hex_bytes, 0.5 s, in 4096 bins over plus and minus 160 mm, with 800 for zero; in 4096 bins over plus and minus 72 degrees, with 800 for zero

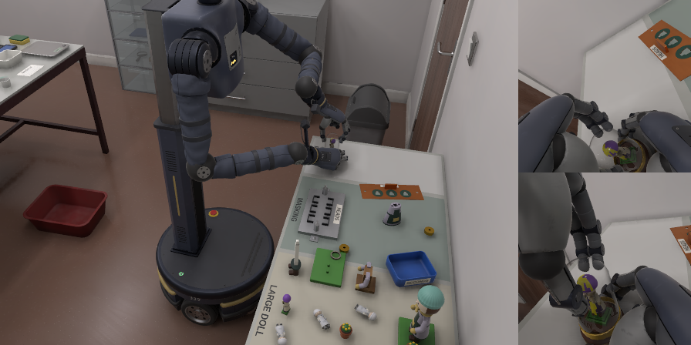R 262 969 1352, 19 64 75, 98 -6 -20, 50, tips 15 11 124, 24 75 125, 7 77 126, -10 43 56, -22 42 51. L 260 894 1352, 0 100 0, -100 0 -4, 43, tips 15 -18 124, 24 -75 126, 6 -76 125, -10 -43 56, -22 -42 51. Base. Camera 986, 0 61 79, 100 0 0

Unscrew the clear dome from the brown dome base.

800800800800800800A498008008008008008008008008008008008008008008008018057FF7FC80286683A7D399486781B71483480471783E800800800800800800800800800
